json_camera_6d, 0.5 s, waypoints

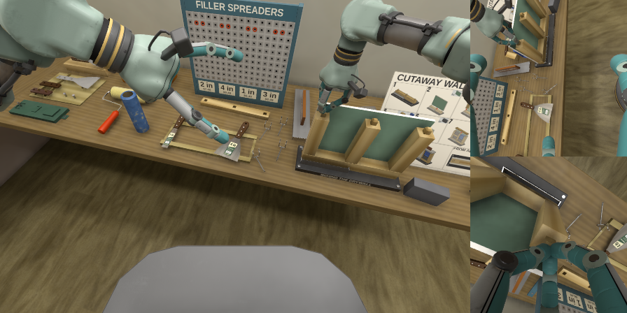R 267 -144 669, 0 61 79, -97 -21 15, 0, tips 0 -5 146, 7 6 146, -7 6 147. L -39 -99 397, 71 24 66, 20 83 -53, 142, tips 0 82 147, 71 -41 147, -71 -41 147. Base. Head 0 52. Camera 690, 0 -62 -78
{"right": {"position": [0.267, -0.144, 0.669], "rotation": [-0.257, 0.764, -0.591, -0.966, -0.205, 0.155], "gripper": 0.000, "thumb": [0.000, -0.005, 0.146], "index": [0.007, 0.006, 0.146], "middle": [-0.007, 0.006, 0.147]}, "left": {"position": [-0.039, -0.099, 0.397], "rotation": [0.673, -0.507, -0.538, 0.203, 0.826, -0.525], "gripper": 0.142, "thumb": [0.000, 0.082, 0.147], "index": [0.071, -0.041, 0.147], "middle": [-0.071, -0.041, 0.147]}, "base": [0.000, 0.000, 0.000], "head": [0.000, 0.899]}

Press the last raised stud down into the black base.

{"right": {"position": [0.269, -0.156, 0.654], "rotation": [-0.257, 0.756, -0.601, -0.966, -0.201, 0.160], "gripper": 0.000, "thumb": [0.000, 0.002, 0.143], "index": [-0.001, -0.001, 0.142], "middle": [0.002, -0.001, 0.142]}, "left": {"position": [-0.037, -0.101, 0.400], "rotation": [0.675, -0.508, -0.536, 0.203, 0.825, -0.527], "gripper": 0.142, "thumb": [0.000, 0.082, 0.147], "index": [0.071, -0.041, 0.147], "middle": [-0.071, -0.041, 0.147]}, "base": [0.000, 0.000, 0.000], "head": [-0.001, 0.899]}
